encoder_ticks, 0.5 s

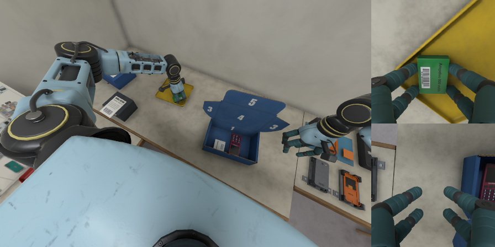R joints 58 59 -60 112 80 -103 -52, 413 -259 146, -12 -3 -99, -19 98 0, 29, tips 19 -23 131, 19 22 131, -19 23 131, -19 -23 131. L joints 76 56 -101 90 82 -62 -90, 503 292 22, 8 -6 -99, 59 81 0, 40, tips 19 28 131, 19 -28 131, -19 -28 131, -19 28 132. Torso joints 721. Base. Head 29 63. Camera 109 30 601, 40 22 -89, 48 -88 0
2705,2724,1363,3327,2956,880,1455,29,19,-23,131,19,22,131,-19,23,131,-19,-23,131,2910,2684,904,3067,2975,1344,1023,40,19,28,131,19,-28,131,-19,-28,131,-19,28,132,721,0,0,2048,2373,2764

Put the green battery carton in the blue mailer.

2705,2723,1363,3327,2956,880,1455,29,19,-23,131,19,23,131,-19,23,131,-19,-23,131,2910,2684,904,3067,2977,1344,1018,22,19,17,129,19,-9,126,-19,-11,126,-19,9,126,721,0,0,2048,2373,2763
